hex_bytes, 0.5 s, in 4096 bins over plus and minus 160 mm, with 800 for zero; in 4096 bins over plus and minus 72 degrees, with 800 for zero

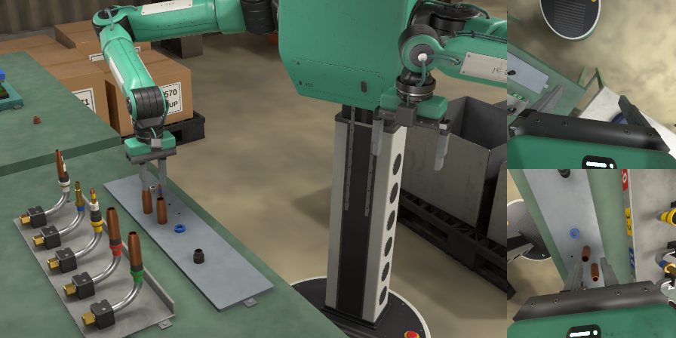R -248 763 1361, 0 100 0, -88 0 -48, 35. L 286 552 1086, 0 100 0, 85 0 -52, 110. Base. Camera 884, 0 47 88, 100 1 0

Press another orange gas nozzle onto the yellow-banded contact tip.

7D575093A804802784AF9800800800800800800000800800800
